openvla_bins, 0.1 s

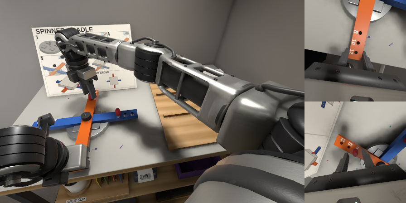R -257 -33 560, 0 76 65, 82 37 -43, 40. L -205 175 374, -6 50 86, 98 -12 14, 36. Base. Head -40 40. Camera 401, 0 -76 -65

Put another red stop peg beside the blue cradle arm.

138 118 118 128 123 123 92 128 128 128 128 128 128 3 128 128 128 128 128
